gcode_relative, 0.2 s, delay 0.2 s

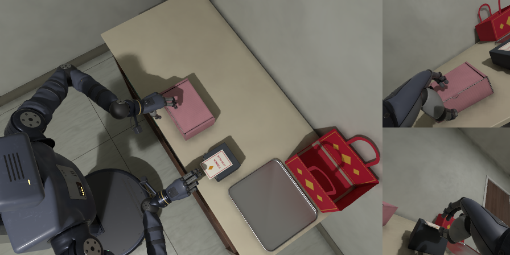R 506 -151 880, 93 8 -37, 38 -13 92, 22, tips 15 28 124, 24 65 125, 7 65 125, -10 40 66, -22 39 60. L 531 137 893, 35 -13 -93, -94 -1 -35, 65, tips 15 -6 125, 23 -88 125, 6 -85 125, -10 -40 66, -21 -39 60. Base. Camera 386 -314 2054, 16 27 -95, 86 -50 0

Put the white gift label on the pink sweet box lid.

T1 G91 G1 X2.3 Y-2.6 Z-9.0 A-2.1 B-0.5 C-0.1 S21.8
T2 G91 G1 X4.0 Y33.7 Z6.9 A2.4 B-3.0 C-3.8 S65.7
